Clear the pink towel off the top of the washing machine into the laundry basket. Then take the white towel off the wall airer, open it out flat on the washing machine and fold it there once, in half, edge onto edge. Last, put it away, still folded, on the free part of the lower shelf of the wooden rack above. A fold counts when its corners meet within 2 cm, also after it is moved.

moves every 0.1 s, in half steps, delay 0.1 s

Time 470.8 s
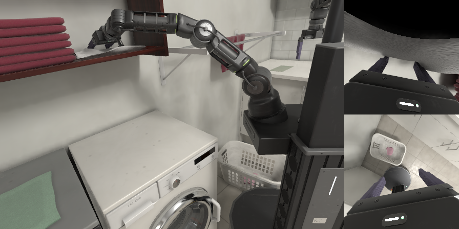C525 R696564521500600500599500489110e677489438 L405517492433538564430498428082e532513452

L494498489501500502511
L494498489
L494498489500500500508
L496498493
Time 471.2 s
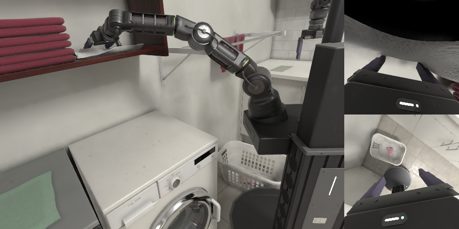C525 R696564521500600500599500489110e677489438 L403517490433537564430498428106e529516451

L496498493
hold
L502498499501500502500
hold
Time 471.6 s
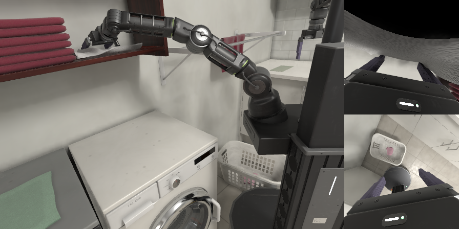C525 R696564521500600500599500489110e677489438 L402517489433538564430499428108e528517450

hold
L503496497
L505492496
L509490492502502499500
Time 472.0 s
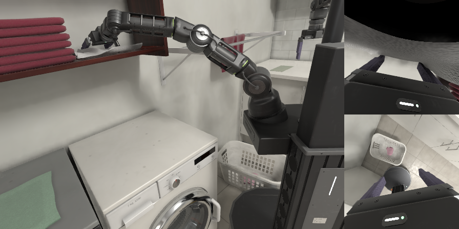C525 R696564521500600500599500489110e677489438 L402517489433537564430498428108e528517450

L513488487502504499500
L514492486502506499500
L518498488502506499500
L515502490500504500500
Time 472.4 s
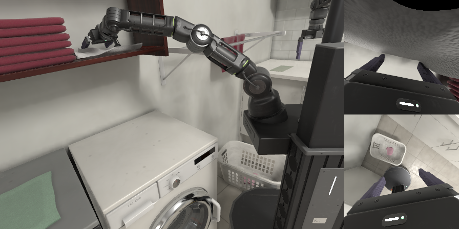C525 R696564521500600500599500489110e677489438 L404516487436537567428500431108e529516448

L511504494500504500500
L505506496
L503506497
hold
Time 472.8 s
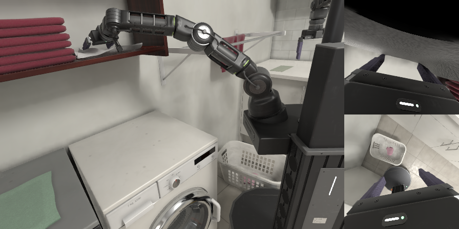C525 R696564521500600500599500489110e677489438 L405517486437537568426500432108e529515448

hold
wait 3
L504500499
L508500501
L514500504
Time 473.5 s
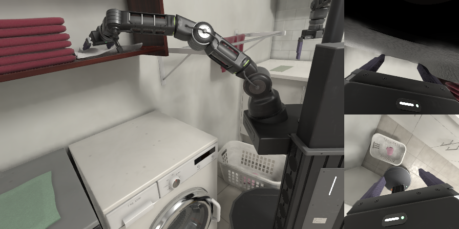C525 R696564521500600500599500489110e677489438 L406517486437537568427500432108e530514448

L520500509499502498500
L524500511
L526500513500502500500
L529500513500504500500
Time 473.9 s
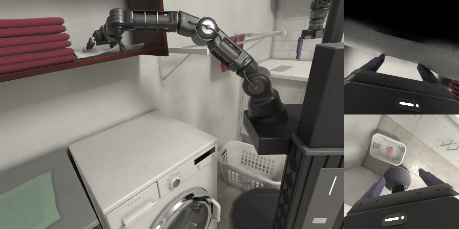C525 R696564521500600500599500489110e677489438 L410517488437537569426500433108e534510449

L529500513
L526502513499502498500
L529502513499504498500
L529500513
